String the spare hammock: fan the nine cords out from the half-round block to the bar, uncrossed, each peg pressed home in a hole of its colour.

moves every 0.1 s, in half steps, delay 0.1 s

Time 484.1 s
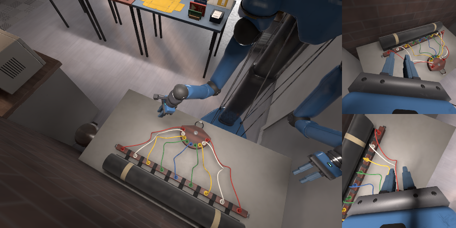C564 R480709348451587492485500599022e562706390 L628681260428557461452500588027e675707337

R500456500
R500474500
R500488500
hold
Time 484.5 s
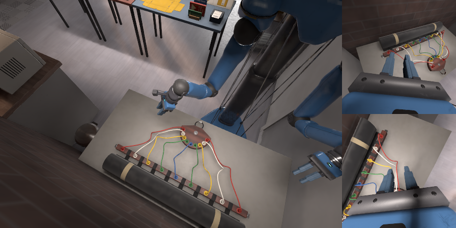C564 R480701348451587492485500599030e557704387 L628681260428557461452500588027e675707337

hold
hold
B500499500
B500494500
B500486500
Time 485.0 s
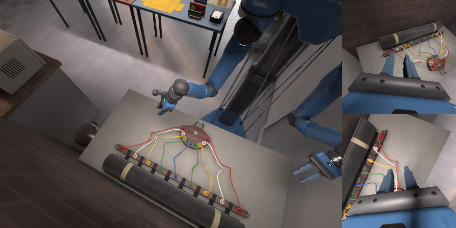C564 R479701348451587492485500599030e557704387 L628681260428557461452499588027e675706337

B500478500
B500471500
L491498505499500497500 B500465500
B500460500
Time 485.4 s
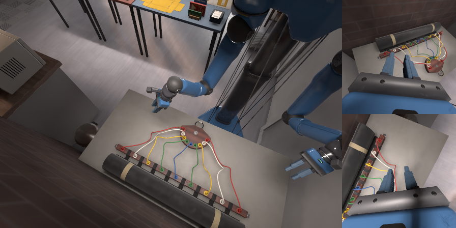C564 R470701353451587492485500599030e549704390 L619681265428557461452499588027e667706341

B500455500
B500451500
B500448501
B500445501
